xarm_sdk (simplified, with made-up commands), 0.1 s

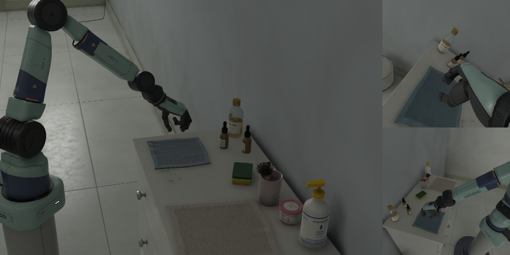R 288 478 867, 0 7 -100, 76 65 4, 30, tips 15 25 124, 24 69 126, 6 70 125, -10 40 66, -21 39 59. Camera 1217 -1029 1788, -44 77 -46, 86 50 1
arm.set_servo_cartesian([288.4, 478.4, 866.8, 177.4, -2.7, 130.9])
arm.set_gripper_position(264)
arm.move_thumb(15.5, 24.7, 124.0)
arm.move_index(23.6, 69.1, 125.6)
arm.move_middle(6.5, 69.9, 125.4)
arm.move_ring(-10.0, 40.3, 66.3)
arm.move_little(-20.8, 38.9, 59.5)

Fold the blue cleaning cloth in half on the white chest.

arm.set_servo_cartesian([321.9, 463.4, 922.0, 176.8, -7.8, 130.9])
arm.set_gripper_position(266)
arm.move_thumb(15.7, 24.6, 123.9)
arm.move_index(23.7, 69.2, 125.6)
arm.move_middle(6.5, 68.9, 125.4)
arm.move_ring(-10.2, 40.4, 66.7)
arm.move_little(-21.2, 39.4, 59.3)
